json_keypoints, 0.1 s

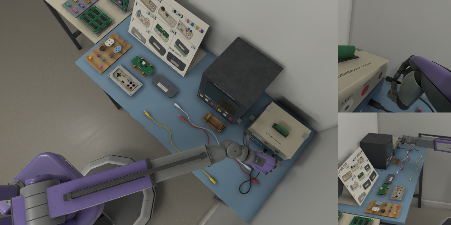R 710 -538 88, 47 -38 -80, -1 -91 42, 0, tips 18 36 104, 19 58 104, 7 33 78, -8 29 69, -17 31 62. Base. Camera 370 -277 1056, 22 21 -95, 64 -77 -2
{"arm": {"points": [653.9, -492.9, 183.7, 710.0, -529.1, 83.5, 709.8, -547.2, 91.9], "thumb": [17.8, 35.9, 103.9], "index": [19.1, 57.5, 104.2], "middle": [7.0, 33.1, 77.7], "ring": [-7.8, 29.4, 69.3], "little": [-17.1, 30.9, 62.0]}, "base": [0.0, 0.0, 0.000]}

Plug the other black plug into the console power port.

{"arm": {"points": [660.9, -493.3, 182.7, 717.1, -529.4, 82.4, 716.9, -547.7, 90.9], "thumb": [17.5, 37.1, 102.7], "index": [19.6, 54.1, 102.5], "middle": [7.0, 33.2, 78.1], "ring": [-8.0, 29.2, 68.1], "little": [-16.2, 31.4, 63.1]}, "base": [0.2, -0.1, 0.000]}
